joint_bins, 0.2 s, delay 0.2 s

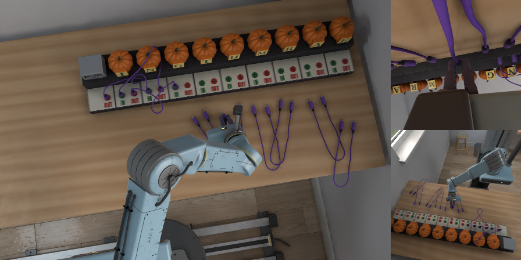R joints 19 58 -42 108 90 79 22, 530 -355 31, 74 6 -67, -7 100 1, 11. Torso joints 531. Base. Camera 332 -216 1200, 15 -3 -99, -17 -99 0

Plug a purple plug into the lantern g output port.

135 125 136 129 104 137 108 0 128 128 128 128
